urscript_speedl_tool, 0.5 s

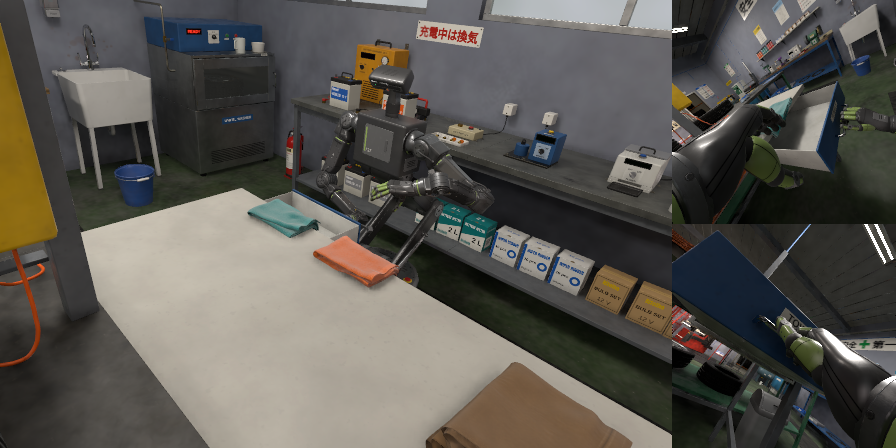R 28 903 1622, -71 37 -60, -28 -93 -24, 0, tips 64 96 79, 23 69 95, 5 65 96, -13 72 101, -30 56 81. L 235 663 1430, -44 88 20, 87 47 -15, 80, tips 15 1 124, 21 -93 125, 4 -94 125, -13 -95 122, -28 -96 107. Base. Camera 1549, 4 47 88, 100 -8 0

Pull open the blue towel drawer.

speedl(in_tool([-0.003, -0.008, -0.023, 0.00, 0.00, 0.00]), a=5) # right
rq_move(255) # right
set_thumb([0.000, 0.000, 0.000]) # right
set_index([0.000, 0.000, 0.000]) # right
set_middle([0.000, 0.000, 0.000]) # right
set_ring([0.000, 0.000, 0.000]) # right
set_little([0.000, 0.000, 0.000]) # right
speedl(in_tool([0.000, 0.000, 0.000, 0.00, 0.00, 0.00]), a=5) # left
rq_move(44) # left
set_thumb([0.000, 0.000, 0.000]) # left
set_index([0.000, 0.000, 0.000]) # left
set_middle([0.000, 0.000, 0.000]) # left
set_ring([0.000, 0.000, 0.000]) # left
set_little([0.000, 0.000, 0.000]) # left
set_base([0.000, 0.000, 0.000])
